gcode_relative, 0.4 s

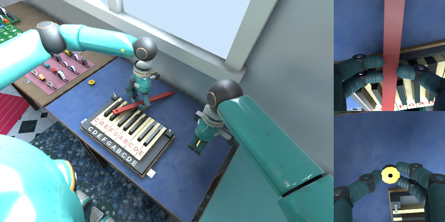R 471 -244 96, -1 0 -100, -100 3 1, 18, tips 0 -18 145, 12 17 146, -12 16 146. L 486 36 47, -24 0 -97, -26 -96 6, 14, tips 0 17 129, 12 -14 130, -12 -14 130. Base. Camera 188 -275 619, 50 29 -82, 59 -81 7

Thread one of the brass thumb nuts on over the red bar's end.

T1 G91 G1 X0.0 Y0.0 Z0.0 A0.0 B0.0 C0.0 S2.4
T2 G91 G1 X-3.7 Y1.1 Z26.7 A-0.1 B-2.9 C-13.4 S0.4
